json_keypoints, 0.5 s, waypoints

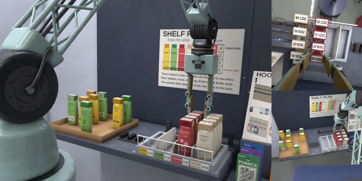R 774 -162 166, 0 0 -100, 0 100 0, 55. Base. Camera -309 -500 453, 84 51 -18, 52 -86 2
{"arm": {"points": [774.4, -162.2, 286.3, 774.1, -199.3, 166.2, 774.4, -124.5, 166.3]}, "base": [0.0, 0.0, 0.000]}

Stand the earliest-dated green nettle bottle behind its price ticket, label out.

{"arm": {"points": [770.7, -149.5, 312.9, 770.5, -186.7, 192.8, 770.8, -111.9, 193.0]}, "base": [-0.4, 0.0, 0.000]}
